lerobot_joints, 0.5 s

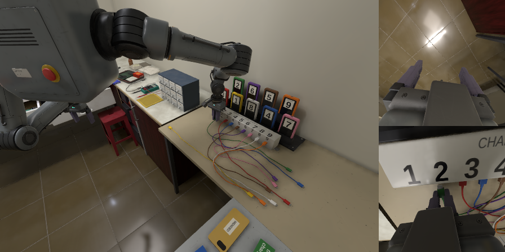R joints 49 64 -79 81 -61 -13 138, 417 -470 42, 0 -1 -100, -59 -81 1, 15. L joints -31 -2 8 129 14 -99 -22, 247 304 85, 0 0 -100, 0 -100 0, 94. Torso joints 486. Base. Camera -455 -503 672, 76 18 -62, 19 -98 -5
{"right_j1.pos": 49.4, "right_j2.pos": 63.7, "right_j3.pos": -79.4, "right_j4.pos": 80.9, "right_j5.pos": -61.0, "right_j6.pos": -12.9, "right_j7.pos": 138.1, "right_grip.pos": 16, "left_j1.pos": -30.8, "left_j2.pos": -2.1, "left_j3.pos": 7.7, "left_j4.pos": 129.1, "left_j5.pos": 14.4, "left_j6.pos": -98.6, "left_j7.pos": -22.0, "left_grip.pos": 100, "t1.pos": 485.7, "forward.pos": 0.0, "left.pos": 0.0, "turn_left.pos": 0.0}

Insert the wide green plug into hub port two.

{"right_j1.pos": 48.7, "right_j2.pos": 64.2, "right_j3.pos": -78.6, "right_j4.pos": 80.2, "right_j5.pos": -60.8, "right_j6.pos": -12.4, "right_j7.pos": 141.6, "right_grip.pos": 0, "left_j1.pos": -30.8, "left_j2.pos": -2.1, "left_j3.pos": 7.7, "left_j4.pos": 129.1, "left_j5.pos": 14.4, "left_j6.pos": -98.6, "left_j7.pos": -22.0, "left_grip.pos": 100, "t1.pos": 485.7, "forward.pos": 0.1, "left.pos": 0.0, "turn_left.pos": 0.0}
